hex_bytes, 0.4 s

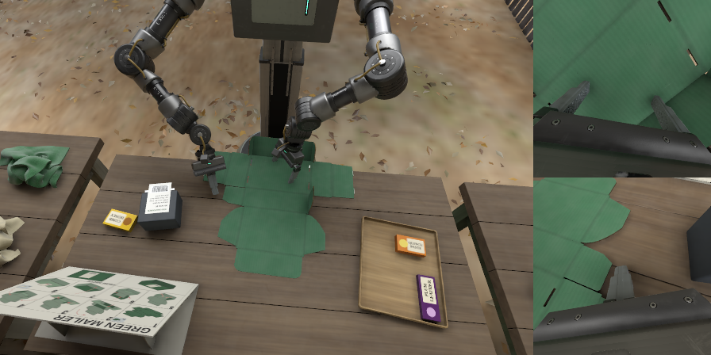R -180 863 491, 20 71 -67, -91 -12 -40, 0. L 71 872 595, -20 97 -14, -49 2 87, 109. Base. Camera 1690, 1 84 54, 100 -1 0

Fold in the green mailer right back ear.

8007F8804800800800FFF8038077C79B494886800E800800800
